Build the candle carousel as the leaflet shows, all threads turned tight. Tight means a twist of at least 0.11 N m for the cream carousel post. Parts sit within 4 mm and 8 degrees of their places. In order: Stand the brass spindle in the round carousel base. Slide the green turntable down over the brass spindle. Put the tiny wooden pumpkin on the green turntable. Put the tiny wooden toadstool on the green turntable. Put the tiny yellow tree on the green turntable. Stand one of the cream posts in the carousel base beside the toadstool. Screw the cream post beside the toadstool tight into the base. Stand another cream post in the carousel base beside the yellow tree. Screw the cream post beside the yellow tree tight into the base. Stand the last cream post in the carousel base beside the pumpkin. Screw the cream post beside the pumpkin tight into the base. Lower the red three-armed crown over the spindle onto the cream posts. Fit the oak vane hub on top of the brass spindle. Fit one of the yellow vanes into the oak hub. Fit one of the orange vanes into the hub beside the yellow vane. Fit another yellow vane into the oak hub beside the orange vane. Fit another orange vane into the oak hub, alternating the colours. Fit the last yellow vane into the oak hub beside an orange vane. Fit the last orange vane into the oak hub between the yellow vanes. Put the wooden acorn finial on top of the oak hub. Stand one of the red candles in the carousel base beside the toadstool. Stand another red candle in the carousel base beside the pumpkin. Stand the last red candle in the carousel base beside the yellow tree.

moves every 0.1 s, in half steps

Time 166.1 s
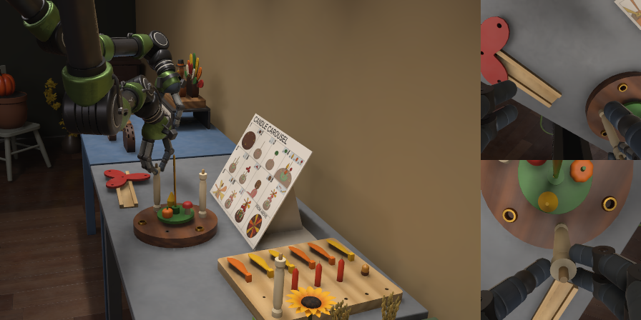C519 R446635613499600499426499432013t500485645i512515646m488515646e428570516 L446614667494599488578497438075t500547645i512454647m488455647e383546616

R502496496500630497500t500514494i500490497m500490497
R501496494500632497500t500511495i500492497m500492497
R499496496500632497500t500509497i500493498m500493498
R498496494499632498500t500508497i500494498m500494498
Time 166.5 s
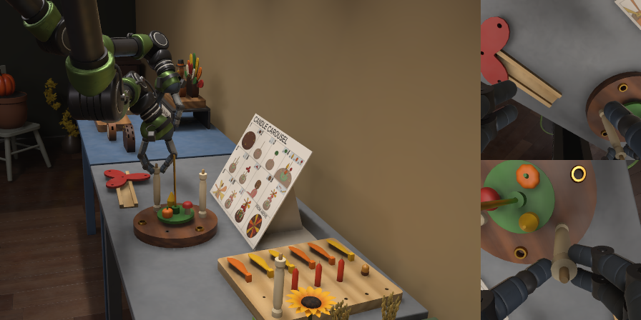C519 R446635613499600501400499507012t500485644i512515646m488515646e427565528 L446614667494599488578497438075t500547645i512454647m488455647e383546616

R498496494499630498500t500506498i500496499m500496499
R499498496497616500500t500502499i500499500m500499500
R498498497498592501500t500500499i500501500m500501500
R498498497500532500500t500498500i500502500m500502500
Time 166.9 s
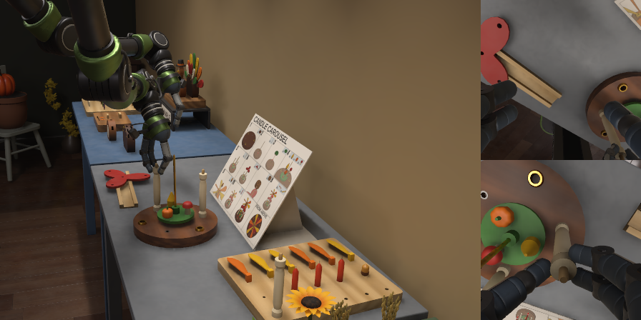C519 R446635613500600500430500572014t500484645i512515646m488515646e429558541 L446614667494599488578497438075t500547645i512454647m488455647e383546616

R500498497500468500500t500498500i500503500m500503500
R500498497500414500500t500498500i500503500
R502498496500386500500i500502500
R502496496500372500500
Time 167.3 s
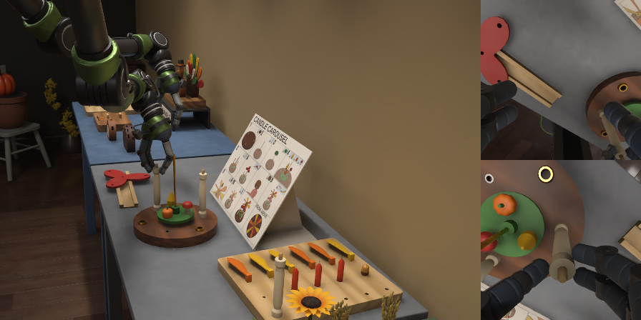C519 R446635613499600500409499542020t500481645i512518646m488518646e428562535 L445614667494599488578497438075t500547645i512454647m488455647e383546616

R502496499502368499500t500499500i500501500m500501500
R503498500502368499500t500498500m500502500
R503498500502370499500i500501500
R503498500502370499500i500501500
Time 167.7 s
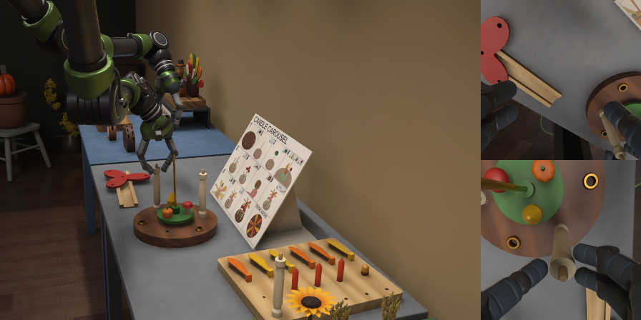C519 R446635613499600499407499462022t500480645i512519646m488519646e427568521 L446614667494599488578497438075t500547645i512454647m488455647e383546616

R500498500502372499500
R499500498503384500500t500504499i500497499m500497499
R499500498504408499500t500502501i500498501m500498501
R500500497504468499500t500503501i500496501m500496501
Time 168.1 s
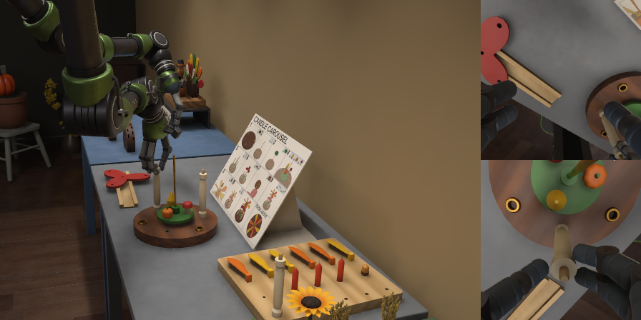C519 R446635614500600499455499410020t500481645i512518646m488518646e429571512 L446614667494599488578497438075t500547645i512454647m488455647e383546616

R500500497502532499500t500502500i500499500m500498500
R500498497500586500500t500513495i500490496m500489496
R502496499500614500500t500502499i500498499m500498499
R502496499500626500500t500504499i500497500m500496499
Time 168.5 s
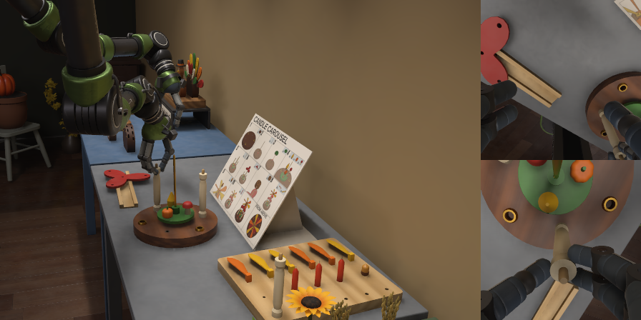C519 R446635613499600500426499432013t500484644i512514645m488515646e428570515 L446614667494599488578497438075t500547645i512454647m488455647e383546616

R502496496499630498500t500507498i500495499m500494499
R501496494499632498500t500510496i500492497m500492497
R501496494499632498500t500510496i500492497m500491497
R499498496499632498500
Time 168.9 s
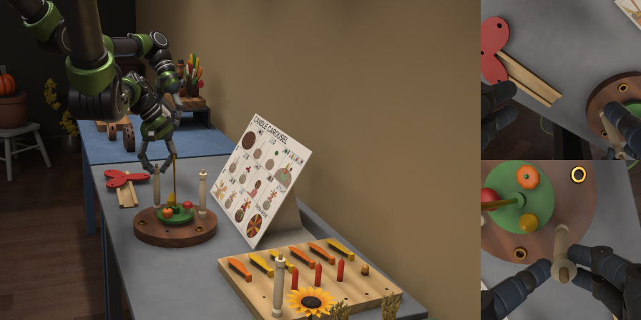C519 R446635613499600500400499507012t500485644i512514646m488515646e427565528 L446614667494599488578497438075t500547645i512454647m488455647e383546616

R499498496499630498500t500506498i500495499m500494498
R498498497499618498500t500502500i500498500m500498500
R498498497499598498500t500499500i500501500m500501500
R498498497500562500500t500499500i500501500m500501500
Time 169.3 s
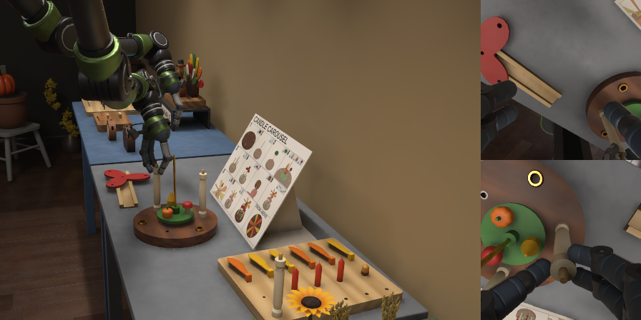C519 R446635613501600500431500572014t500484645i512514646m488515646e429558541 L445614667494599488578497438075t500547645i512454647m488455647e383546616

R499500498500530500500
hold
hold
hold
Rt500501499
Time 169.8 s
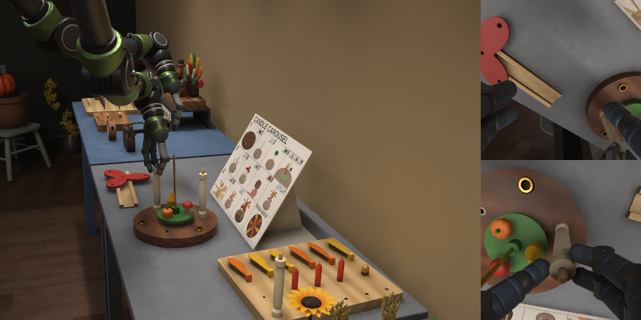C519 R446635613501600500441501581016t500483645i512515646m488516646e430557543 L446614667494599488578497438075t500547645i512454647m488455647e383546616

R500498497i500500499
R500498497501484502500t500498499i500503499m500503500
R502498496500454503500
R502498496501420502500i500503500
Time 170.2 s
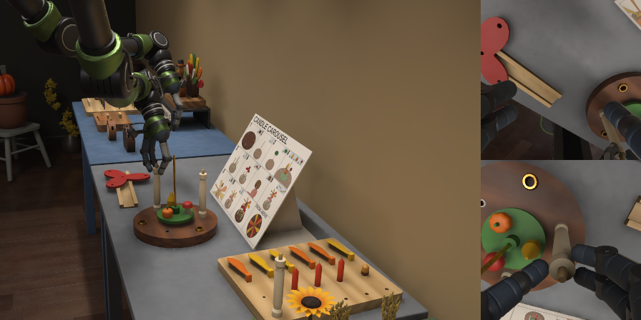C519 R446636613499600500428500570020t500481644i512518645m488518646e429558542 L446614667494599488578497438075t500547645i512454647m488455647e383546616

R502496496500394500500t500499500
R501496494502378499500t500499501i500502501m500501500
R500496497500370497500t500498501m500501500
R502498499500368497500m500501500
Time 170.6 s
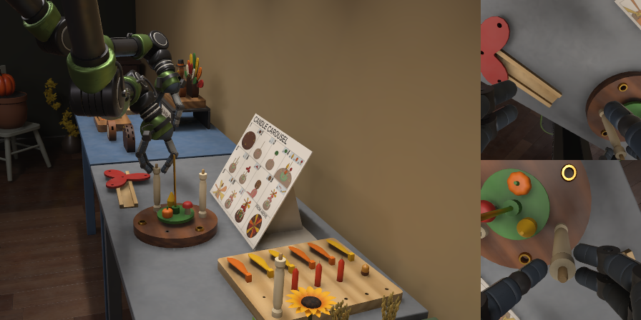C519 R446635613499600500400499502023t500479645i512519646m488519646e427565529 L445614667494599488578497438075t500547645i512454647m488455647e383546616

R503498500500368500500t500499501
R503498500500370500500m500501500
R501498502502370499500
R498500501503378500500t500502500i500499500m500498500
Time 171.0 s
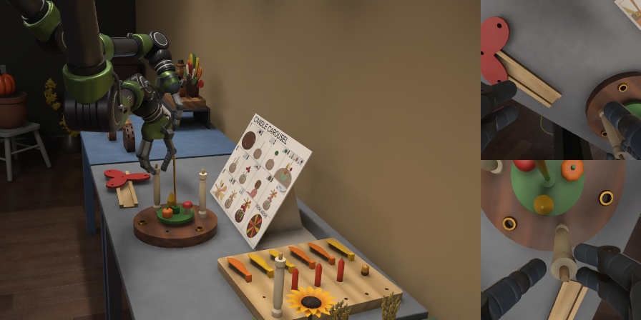C519 R446635614500600498430499429024t500479646i512520646m488520646e428570517 L446614667494599488578497438075t500547645i512454647m488455647e384546616

R499500498503390500500t500507498i500495499m500494499
R499500498504436499500t500504500i500496500m500495500
R499500496503500498500t500508498i500495499m500495499
R499498496500562500500t500515494i500489496m500489496
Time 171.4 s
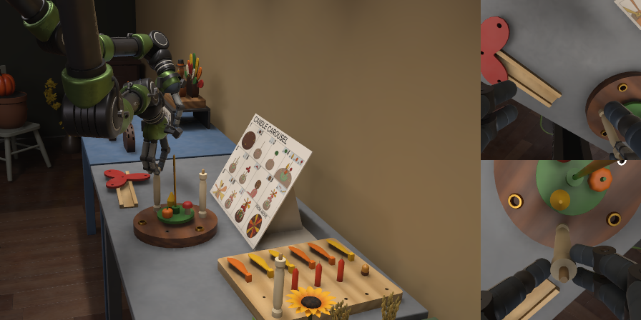C519 R446635613500600500453500412015t500484645i512516646m488516646e429571512 L446614667494599488578497438075t500547645i512454647m488455647e383546616

R500498497500602500500t500517492i500488495m500487495
R503498498500624500500i500489496
R502496496502632499500
R502496496500634497500t500514494i500490497m500489496
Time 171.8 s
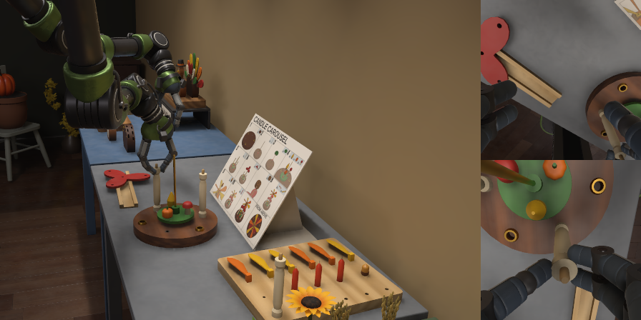C519 R446636613499600500406499466012t500486644i512514645m488514645e427569520 L446614667494599488578497438075t500547645i512454647m488455647e383546616

R501496494499634498500t500513495m500490496
R501496494499634498500i500491497
R498496494499632498500t500512495m500490497
R498496494497624500500t500507498i500496499m500495499
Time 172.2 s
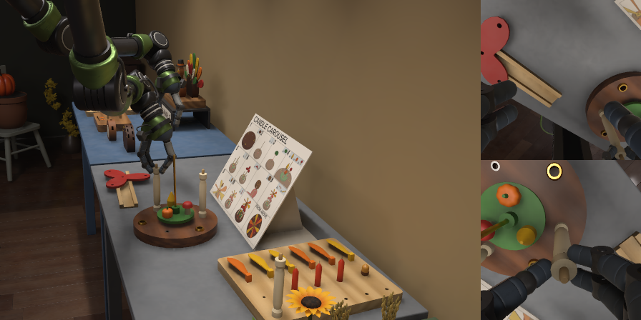C519 R446636613499600501411499545012t500485644i512514645m488514646e427563533 L446614667494599488578497438075t500547645i512454647m488455647e383546616

R499498496497612500500t500501500i500500501m500500501
R498498497497566500500t500499500i500502500m500501500
R499498498497500500500t500498500i500503500m500503500
R500498497500440500500
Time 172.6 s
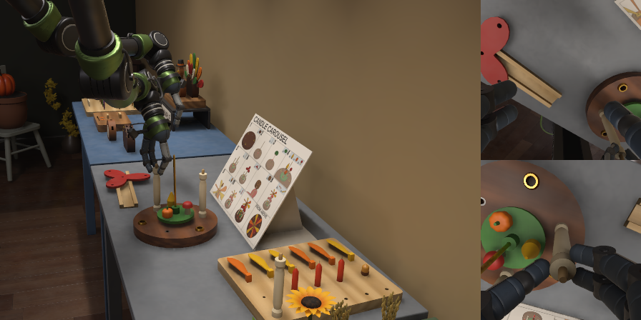C519 R446635613500600500427500569017t500482645i512517646m488516646e429558541 L446614667494599488578497438075t500547645i512454647m488455647e383546616

R502498496500398500500t500499499
R502496496500378500500
R500496497499370498500
R502496499500370497500
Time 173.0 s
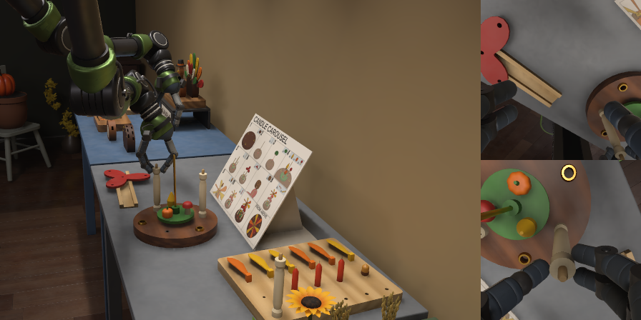C519 R446635613499600499400499502019t500482644i512517646m488518646e427565530 L445614667494599488578497438075t500547645i512454647m488455647e383546616

R503498500502370499500
R503500500502370499500
R501500502502368499500
R500498500503376500500t500498501
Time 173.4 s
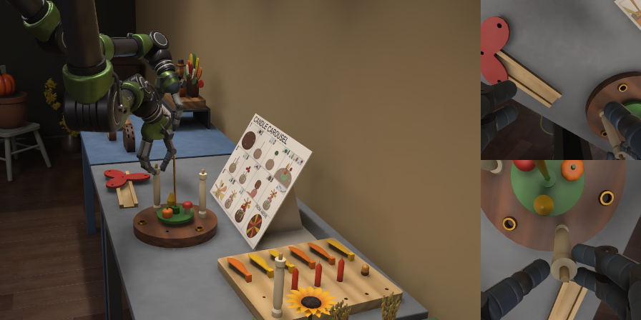C519 R446635614500600498430499428019t500482644i512518646m488518646e428570517 L446614667494599488578497438075t500547645i512454647m488455647e383546616

R499498498503390500500t500502500i500497500m500496499
R499498498503436500500t500501502i500498501m500498501
R499500496502502499500
R500500497500562500500t500504499i500496499m500496499
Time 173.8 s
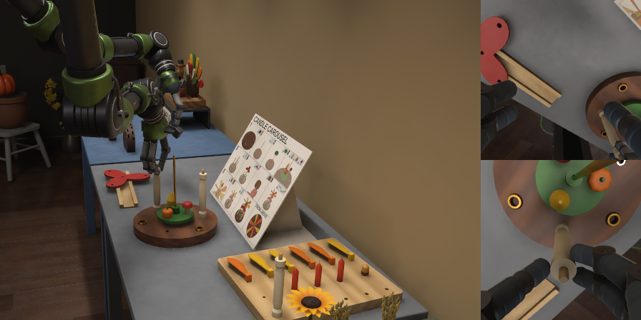C519 R446635613500600499453499412017t500482646i512516647m488516647e429571512 L446614667494599488578497438075t500547645i512454647m488455647e383546616

R500500497500602500500t500511495i500491496m500491496
R502498499502622499500t500505497i500496498m500495498
R503496498500630497500t500506498i500496499m500494499
R502496496500632497500t500507498i500495499m500494498
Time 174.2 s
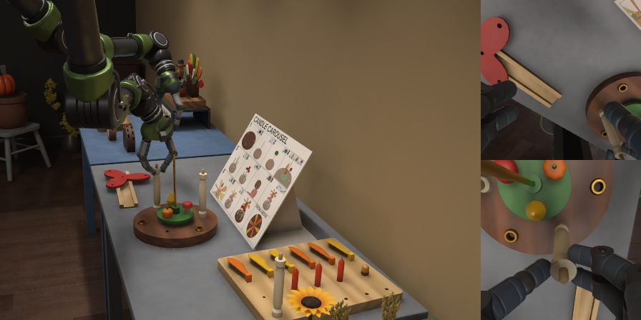C519 R446636613499600500406499467013t500484644i512515646m488515646e427569520 L446614667494599488578497438075t500547645i512454647m488455647e384546616

R501496494499632498500t500509497i500493498m500491497
R501496494499632498500t500510496i500492497
R501496494500632500500m500491497
R499496496499624498500t500505499i500496499m500495499
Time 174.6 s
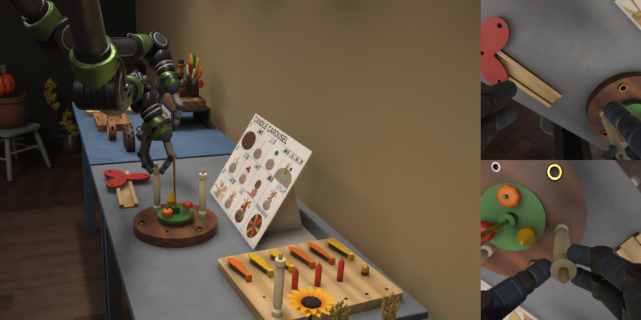C519 R446636613499600501411499546012t500485644i512514646m488515646e427563534 L446614667494599488578497438075t500547645i512454647m488455647e383546616

R499498496499610498500t500499500i500500501m500501500
R498498497t500498500i500502500m500502500
R499498498498500501500t500497500i500503500m500503500
R500498497500438503500
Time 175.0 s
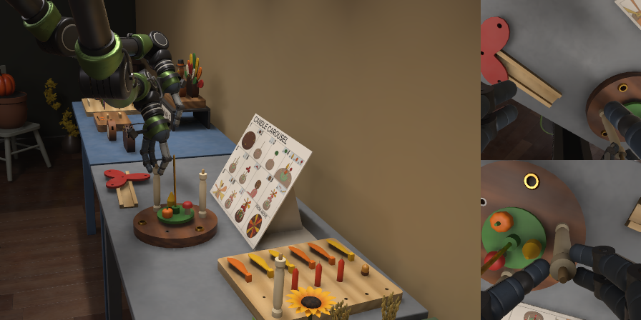C519 R446636613500600500428500569018t500482645i512516646m488517646e429558541 L446614667494599488578497438075t500547645i512454647m488455647e383546616

R500498497501396502500i500502500m500502500
R502498496500378500500
R500496497502370499500t500499500i500502500m500502500
R502496499502370499500t500498500i500502500
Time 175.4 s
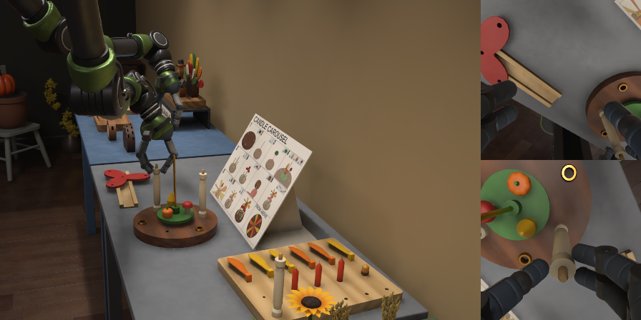C519 R446635613499600500400499502021t500481645i512518646m488519646e427565530 L445614667494599488578497438075t500547645i512454647m488455647e383546616

R503498500502368499500i500502500
R503500500502368499500t500498501m500501500
R501500502502368499500i500501500
R498498501502378499500t500501500i500499500m500498500
